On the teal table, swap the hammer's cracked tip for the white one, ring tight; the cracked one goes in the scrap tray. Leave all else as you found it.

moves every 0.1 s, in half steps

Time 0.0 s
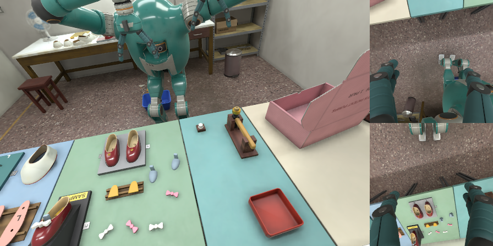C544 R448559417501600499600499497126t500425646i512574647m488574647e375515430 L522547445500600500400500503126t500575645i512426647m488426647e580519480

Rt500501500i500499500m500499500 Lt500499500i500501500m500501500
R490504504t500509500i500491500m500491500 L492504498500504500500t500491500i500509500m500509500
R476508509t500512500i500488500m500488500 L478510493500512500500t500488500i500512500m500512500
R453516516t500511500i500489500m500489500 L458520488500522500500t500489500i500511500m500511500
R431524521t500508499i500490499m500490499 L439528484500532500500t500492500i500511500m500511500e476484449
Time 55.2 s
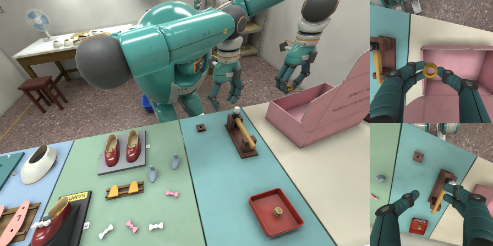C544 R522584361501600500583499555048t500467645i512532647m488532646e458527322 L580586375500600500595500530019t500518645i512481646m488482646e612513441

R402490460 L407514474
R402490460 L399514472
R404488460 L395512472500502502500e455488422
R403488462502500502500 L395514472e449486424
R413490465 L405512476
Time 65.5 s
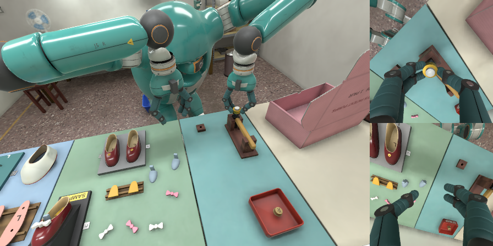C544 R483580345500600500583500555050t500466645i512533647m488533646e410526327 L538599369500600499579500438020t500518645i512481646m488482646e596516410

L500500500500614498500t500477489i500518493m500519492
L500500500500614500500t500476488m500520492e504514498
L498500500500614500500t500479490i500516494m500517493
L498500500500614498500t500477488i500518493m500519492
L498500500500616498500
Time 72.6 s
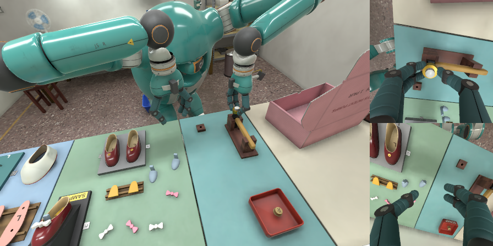C544 R483580345500600500583500555050t500466645i512533647m488533646e410527327 L538600369500600500516500401019t500518644i512482646m488481646e597521409

L498498500498614498500
L498500502498614498500e504514498
L498498502500614498500
L498498502500614500500e504510500
L500498502500616500500
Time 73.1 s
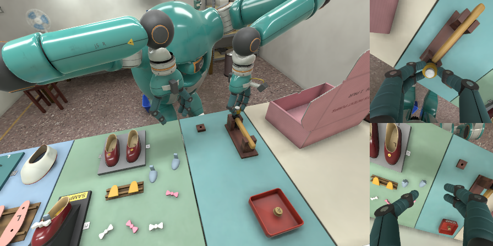C544 R483580345500600500583500555050t500466645i512533647m488533646e410527327 L537600369500600500423500437019t500517644i512482646m488481646e598525408

L500498502498616500500
L500500502500614498500t500475488i500520492e504508500
L502500502500614498500
L502498502500614500500
L502498500500614500500
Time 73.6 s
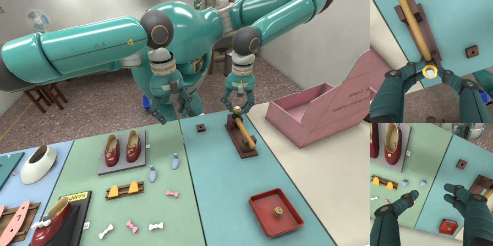C544 R483580345500600500583500555050t500466645i512533647m488533646e410526327 L537600370500600500404500527019t500518644i512482646m488481646e600528408

L502500500500614500500e502508500
L502500500500614498500t500475488i500519492m500520492
L502500500500614498500
L502500500500614500500
L504500500500614500500e504510502
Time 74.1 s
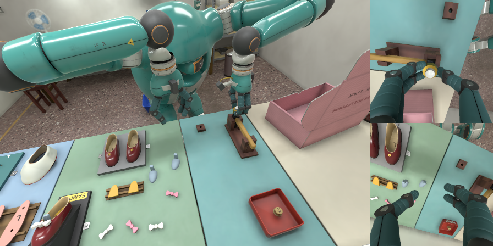C544 R483580345500600500583500555050t500466645i512533647m488533646e410527327 L538600370500600499487501599019t500518644i512482646m488481646e601532408

L502500500500614500500
L502500498500616498500t500487495i500510497m500510497
L502500498500614498500t500501500i500501500m500501500e502506500
L502500500500588498500t500501500i500499500m500499500
L502500500500544500500t500502500i500498500m500497500
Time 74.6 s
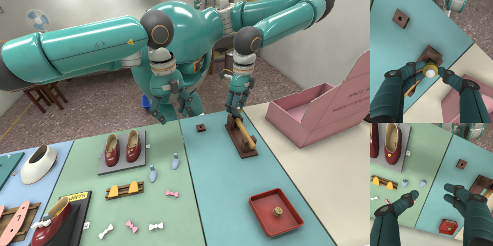C544 R483580345500600500583500555050t500466645i512533647m488533646e410526327 L538600370500600499572501570022t500520645i512481646m488481646e601534409

Lt500502500i500497500m500496500
Lt500505500i500495500m500495500
Lt500505500i500495500
Li500495500
L500500500502474500500t500502500i500498500
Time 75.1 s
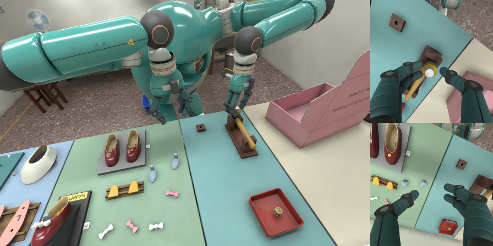C544 R483580345500600500583500555050t500466645i512533647m488533646e410526327 L538600370499600499579501561034t500526645i512475647m488475646e602534409

L498500500502430500500
L498500502500398500500e494488498
L498500502500388500500
L498500500500386502500
L498500500500386502500e496488500
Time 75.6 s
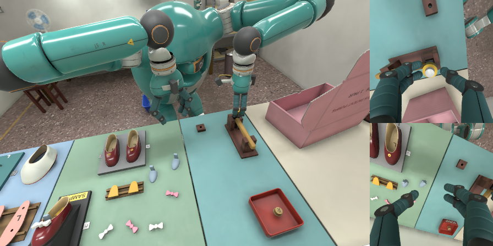C544 R483580345500600500583500555050t500466645i512533647m488533646e410526327 L538600370500600500516500599035t500526645i512474647m488474646e601532408

L500500500500386500500
L498498500500384500500
L498500498500386502500e496488500
L498500498500386502500
L500500498500386500500
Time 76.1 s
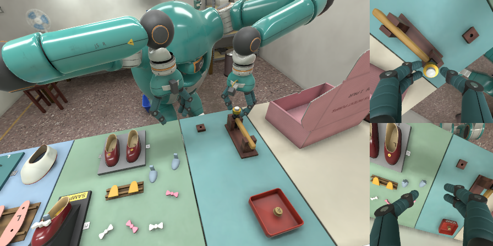C544 R483580345500600500583500555050t500466645i512533647m488533646e410526327 L538600370500600500416500554035t500526645i512474647m488474646e600529408

L500500500500384500500e494484500
L500500498500384500500
L500500498500384502500
L500500498500386502500e496484502
L500500498500386500500
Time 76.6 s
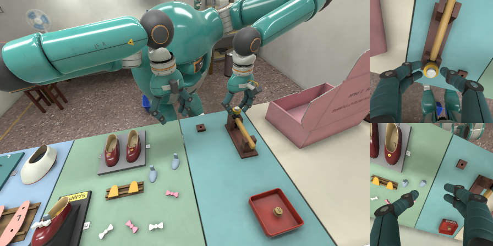C544 R483580345500600500583500555050t500466645i512533647m488533646e410527327 L538600369500600500408499462035t500526645i512474647m488474646e599525409

L500498498500386500500
L502500500500386502500
L502500500500386502500e496482504
L502500500500386500500
L500500498500386500500
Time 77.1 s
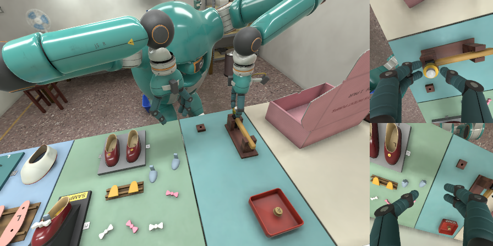C544 R483580345500600500583500555050t500466645i512533647m488533646e410527327 L538600369500600500498500400035t500526645i512474647m488474646e597521409

L502500500500384502500
L502500500500384502500e494480504
L502500502500386500500
L500500500500386500500
L502500502500386502500
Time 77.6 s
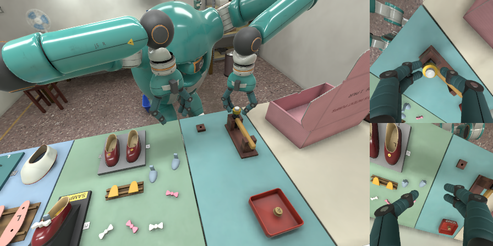C544 R483580345500600500583500555050t500466645i512533647m488533646e410527327 L538600369500600499586500450035t500526645i512474647m488474646e596517409

L502500502500386502500t500496500i500508500m500505500e492480504
L500500502500386502500i500510500
L498500500500410500500t500496500i500505500
L500500500500454500500t500496500i500499500m500505500
Lt500496500i500498500m500505500
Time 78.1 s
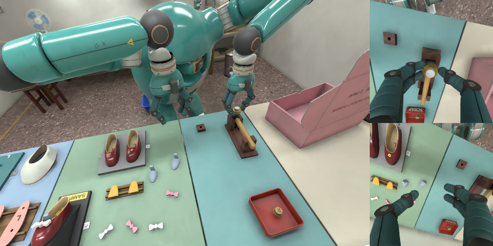C544 R483580345500600500583500555050t500466645i512533647m488533646e410527327 L538600370500600500595500530025t500522645i512480647m488479647e594513410

Lt500496500m500501500
Lt500495498i500507498m500505498
Lt500483492i500517494m500515494
Lt500472485i500525489m500525489
Lt500479490i500518493m500519493
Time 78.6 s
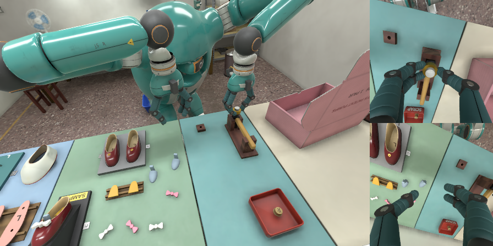C544 R483580345500600500583500555050t500466645i512533647m488533646e410527327 L538600369500600499595500530019t500518644i512481646m488482646e594513410

L500498500500526500500t500482492i500516494m500516494
L500498498500570500500e504506500
L500498498500602498500
L500498498500614498500
L500500498500616498500t500480491i500517494m500517494
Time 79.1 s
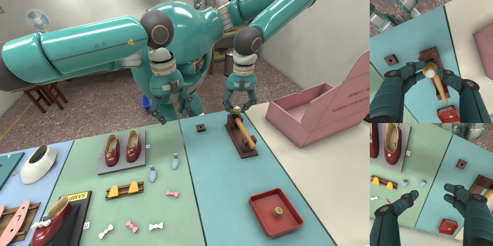C544 R483580345500600500583500555050t500466645i512533647m488533646e410526327 L538600369500600500594500466019t500518644i512482646m488482646e596516410

L500500500500614498500t500477489i500519493m500519492e506514498
L498500500500614498500t500474487i500522491m500522491
L498500500500616498500t500473486i500523491
L498500500500616500500
L500498500500616500500i500522491e506514500
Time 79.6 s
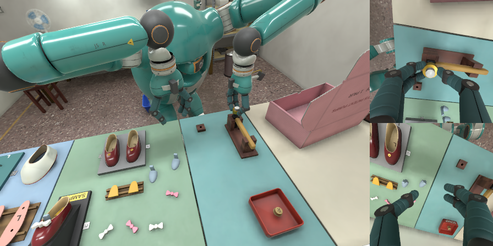C544 R483580345500600500583500555050t500466645i512533647m488533646e410526327 L538600369500600500516500401019t500518644i512482646m488482646e597521409

L500498500500614498500
L498498502498616498500t500474487
L498500502498616500500t500477488i500520492m500520492e504510500
L500500502500614500500t500476488
L500498500500588498500t500475487i500521491m500521491
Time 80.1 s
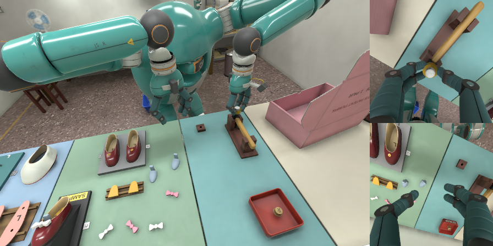C544 R483580345500600500583500555050t500466645i512533647m488533646e410526327 L537600369499600499421499438019t500518644i512482646m488482646e599525409

L500500500500544498500
Lt500477489i500519492m500519492
Lt500483493i500515495m500515495
hold
L500498500500522500500
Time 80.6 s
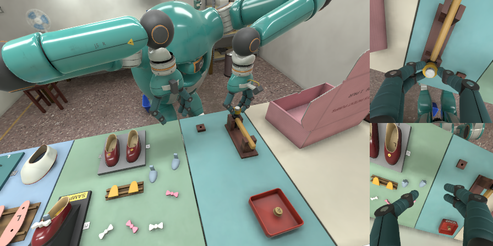C544 R483580345500600500583500555050t500466645i512533647m488533646e410526327 L537600369500600500411500455019t500518644i512482646m488482646e599526408

L500500502500560500500
L500500502500586500500e502508500
L502500502500594498500
L502500502500596498500
L500500500500596500500t500484493i500514495m500514495
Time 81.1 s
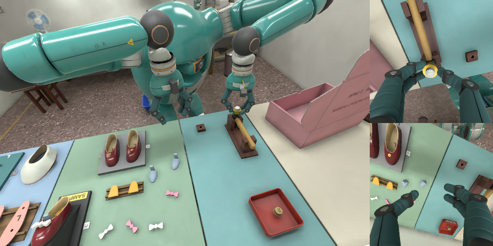C544 R483580345500600500583500555050t500466645i512533647m488533646e410527327 L537600370500600499403500526019t500518644i512482646m488482646e600528408

L502500500500598500500e504506502
L502500502500596500500
L500500502500576498500
L500500500500538500500
L500500500500510500500
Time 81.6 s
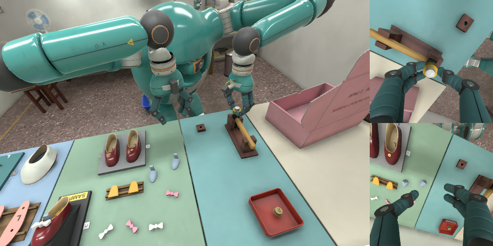C544 R483580345500600500583500555050t500466645i512533647m488533646e410527327 L538600370500600499443500582020t500518644i512482646m488482646e600530408

hold
hold
L500500500500538500500
L502500500500570500500
L502498500500554500500e498498500
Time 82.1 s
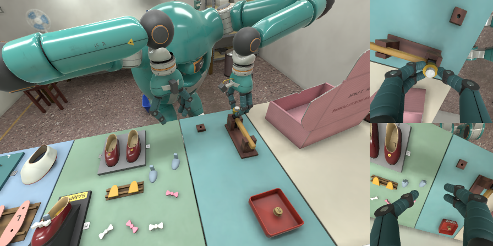C544 R483580345500600500583500555050t500466645i512533647m488533646e410527327 L538600370500600499466500594020t500518644i512482646m488482646e601532409

L500498500500520500500
L500500500
hold
L500500500500506500500
L500498500500538498500
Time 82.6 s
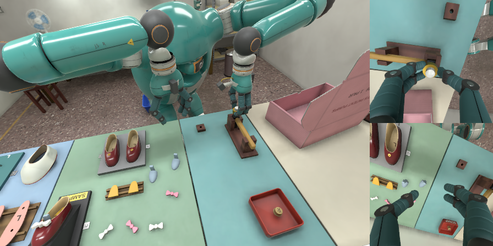C544 R483580345500600500583500555050t500466645i512533647m488533646e410527327 L538600370499600499476500597020t500518644i512482646m488482646e601531409

L502498500500568498500
L502500500500552500500
L500500500500520500500t500483493i500515494
L500500500500504500500t500480491i500517493m500516494
Lt500478490i500520492m500518493
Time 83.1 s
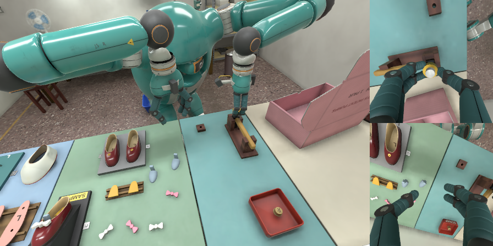C544 R483580345500600500583500555050t500466645i512533647m488533646e410527327 L538600370500600499509501600019t500518644i512482646m488482646e601532408

Lt500476488i500520491m500519492
L500498500500506500500t500477489
L502498500500540500500i500520492
L502500500500568500500
L500500500500552500500
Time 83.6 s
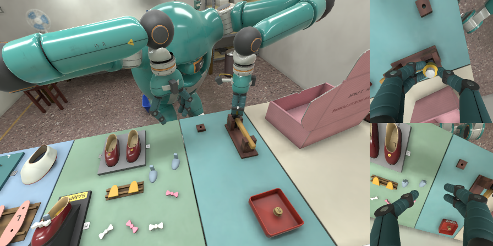C544 R483580345500600500583500555050t500466645i512533647m488533646e410527327 L538600370499600499534501594019t500518644i512481646m488483646e601533409

L500498500500522498500
Le496492498
L500498500500502500500
hold
hold
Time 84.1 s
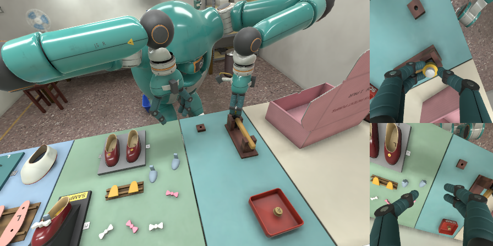C544 R483580345500600500583500555050t500466645i512533647m488533646e410526327 L538600370500600500542500591019t500518644i512481646m488483646e601533408

L500498500500530500500
L500498500500556500500
L500500500500566500500i500523490m500517493
L498500502500562500500t500477489i500526489m500514494
L498498502500540498500e500498498
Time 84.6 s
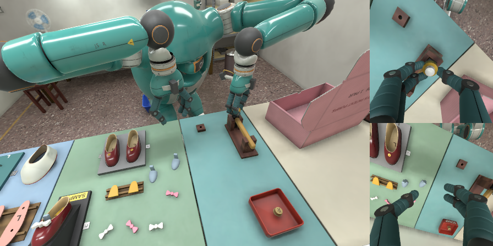C544 R483580345500600501583500555050t500466645i512533647m488533646e410526327 L539600369500600500574501567018t500518644i512479647m488487645e602535409

L498498504500518500500m500512495
Lt500478490m500509496
Lt500479491i500525490m500508497
Lt500484494i500519493m500506498
L496498506500500500500t500495498i500507498m500502499
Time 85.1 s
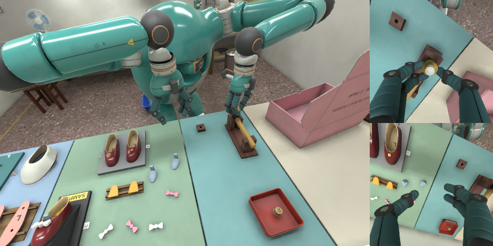C544 R483580345500600501583500555050t500466645i512533647m488533646e410526327 L539600369499600499579501562017t500517644i512479647m488488645e602535409

L496498506500498500500t500501500i500499500m500499500
Lt500502500i500499500m500498500
L498500504t500503500i500498500m500497500
Lt500504500i500497500m500496500
Lt500508500i500494499m500486500
